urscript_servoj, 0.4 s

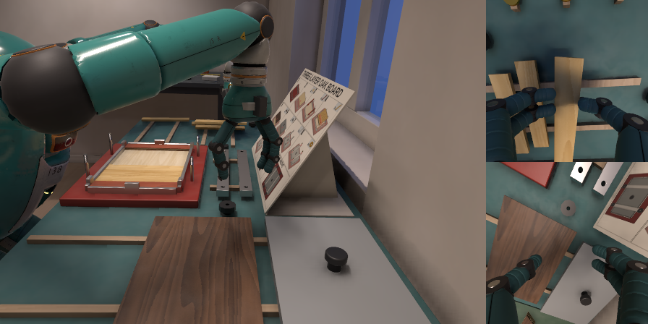R joints 110 71 -60 86 95 -104 16, 570 -279 952, 0 -2 -100, 90 43 0, 71, tips 0 -45 145, 12 44 146, -12 44 147. L joints 127 75 -104 79 -71 77 -74, 601 340 873, 3 1 -100, -19 -98 -1, 27, tips 0 22 130, 12 -22 130, -12 -21 131. Torso joints 366. Base. Camera 492 -827 1178, 12 92 -36, 99 -12 4
servoj([1.9252, 1.2451, -1.0523, 1.5011, 1.6651, -1.8224, 0.2739]) # right
rq_move(111) # right
set_thumb([0.000, -0.045, 0.145]) # right
set_index([0.012, 0.044, 0.146]) # right
set_middle([-0.012, 0.044, 0.147]) # right
servoj([2.2223, 1.3079, -1.8188, 1.3855, -1.2429, 1.3489, -1.2855]) # left
rq_move(201) # left
set_thumb([0.000, 0.022, 0.130]) # left
set_index([0.012, -0.022, 0.130]) # left
set_middle([-0.012, -0.021, 0.131]) # left
set_torso([0.366])
set_base([0.000, 0.000, 0.0000])

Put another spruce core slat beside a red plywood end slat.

servoj([1.9241, 1.2445, -1.0526, 1.5005, 1.6646, -1.8214, 0.2734]) # right
set_index([0.012, 0.043, 0.147]) # right
set_middle([-0.012, 0.044, 0.146]) # right
servoj([2.3446, 1.3525, -1.7632, 1.5888, -1.2339, 1.4634, -1.0741]) # left
rq_move(231) # left
set_thumb([0.000, 0.017, 0.127]) # left
set_index([0.012, -0.018, 0.128]) # left
set_middle([-0.012, -0.018, 0.129]) # left
